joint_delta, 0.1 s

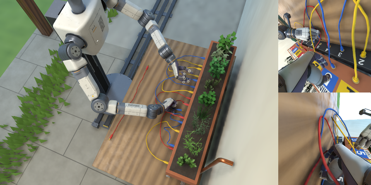R joints 31 28 -36 62 92 -40 -126, 667 -194 5, 73 7 -68, -9 100 1, 13, tips 18 29 107, 17 68 108, 6 44 74, -10 40 66, -21 39 59. L joints 46 15 -60 81 16 -38 -79, 707 -18 168, 99 4 -16, 6 83 55, 27, tips 15 -26 124, 24 -68 125, 6 -68 125, -10 -40 66, -21 -39 59. Torso joints 780. Base. Camera 746 -736 1422, -23 37 -90, 94 32 -10

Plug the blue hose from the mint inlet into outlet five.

R507513494527485497537499t500500501i500498500m500500500r500500500l501500500 L500500500500500500500501t500500500i500500500m500500500r500500500l500500499 B500500500
